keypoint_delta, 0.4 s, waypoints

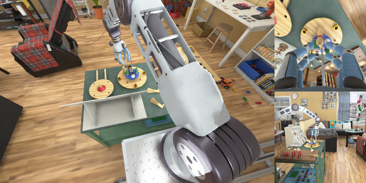R -98 537 648, 21 97 -14, 55 0 84, 32, tips 18 -24 147, 18 24 147, -18 24 147, -18 -24 147. Base. Camera 703, 0 82 57, 100 0 0

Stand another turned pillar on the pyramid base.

R555387529463499495500500470t500499500i500501500m500501500r500499500 B500500500
